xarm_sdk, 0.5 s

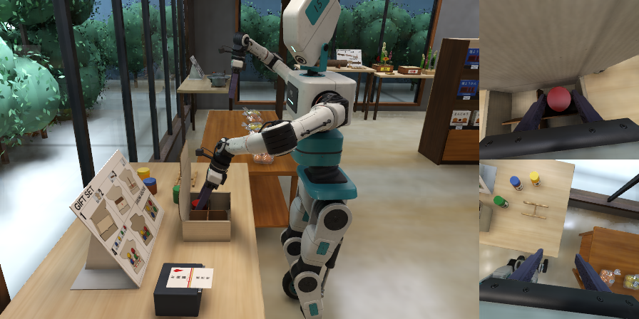R 375 -330 370, 17 0 -99, 0 -100 0, 82. L 518 209 53, 43 -2 -90, -4 -100 0, 67. Base. Camera 446 1372 703, -6 -93 -37, -100 6 1
right.set_servo_cartesian([374.5, -330.3, 370.3, -179.9, -9.9, 0.1])
right.set_gripper_position(544)
left.set_servo_cartesian([517.9, 208.9, 53.0, 180.0, -25.2, -2.2])
left.set_gripper_position(443)
base.move(0.0, 0.0, 0.0)

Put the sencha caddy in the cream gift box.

right.set_servo_cartesian([374.3, -330.3, 370.6, -179.9, -9.9, 0.1])
left.set_servo_cartesian([505.5, 208.6, 86.3, 179.8, -25.0, -1.9])
